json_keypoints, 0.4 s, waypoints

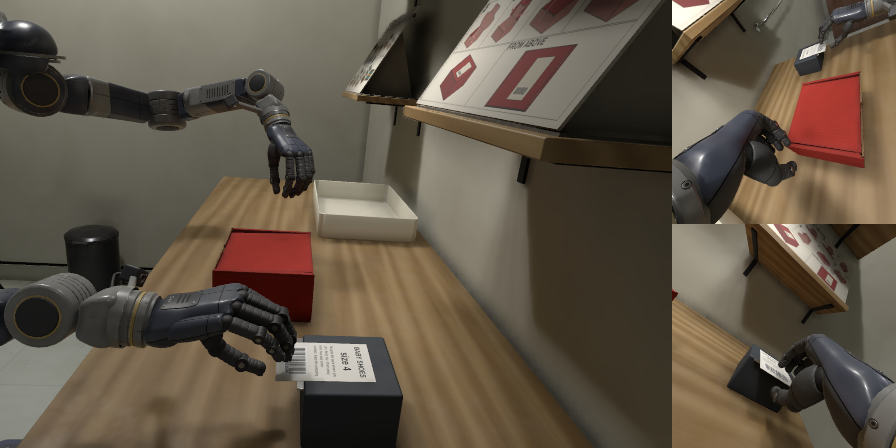R 586 -289 884, 73 0 -68, 68 0 73, 31, tips 15 24 124, 21 70 125, 4 70 125, -12 71 121, -28 73 109. L 583 174 972, -3 -9 -100, -61 79 -5, 24, tips 15 -26 124, 21 -65 126, 4 -66 126, -12 -66 121, -28 -68 109. Base. Camera 599 -745 1193, 11 95 -30, 99 -9 9
{"right": {"points": [498.7, -289.0, 966.1, 568.9, -289.3, 865.5, 603.7, -289.4, 902.6], "thumb": [14.6, 24.0, 124.1], "index": [20.6, 69.9, 125.2], "middle": [4.4, 69.9, 125.3], "ring": [-12.5, 70.9, 121.4], "little": [-27.7, 72.6, 109.1]}, "left": {"points": [586.5, 184.8, 1091.4, 570.1, 192.0, 970.7, 596.9, 157.0, 973.0], "thumb": [14.9, -26.1, 124.5], "index": [21.0, -64.9, 125.5], "middle": [4.1, -65.6, 125.7], "ring": [-12.1, -65.8, 121.4], "little": [-27.5, -67.8, 109.2]}, "base": [0.0, 0.0, 0.000]}

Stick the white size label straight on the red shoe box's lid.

{"right": {"points": [516.1, -289.8, 961.3, 585.9, -290.2, 860.3, 621.2, -290.3, 897.9], "thumb": [14.7, 23.2, 124.3], "middle": [4.4, 70.6, 125.8], "ring": [-12.5, 71.1, 121.3], "little": [-27.6, 72.5, 109.0]}, "left": {"points": [586.5, 183.6, 1091.3, 573.1, 187.4, 970.8, 594.1, 160.0, 972.6], "thumb": [15.4, -31.4, 123.5], "index": [21.0, -62.6, 124.6], "middle": [4.1, -63.7, 124.8], "ring": [-12.1, -65.9, 121.4], "little": [-27.5, -67.2, 109.1]}, "base": [-0.5, 0.7, -0.001]}
